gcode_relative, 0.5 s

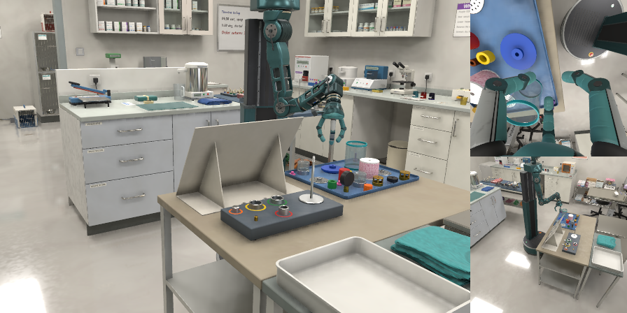R 365 170 118, 0 0 -100, -94 33 0, 52, tips 0 -33 152, 30 17 153, -30 17 152. Base. Camera 1993 -559 508, -95 18 -26, 19 98 1

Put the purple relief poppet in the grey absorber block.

G91 G1 X-24.6 Y84.2 Z22.5 A-0.1 B0.1 C11.6 S11.4
M100 (thumb) 0.0 11.6 -1.9
M100 (index) -12.1 -7.5 -2.8
M100 (middle) 11.7 -6.5 -2.3
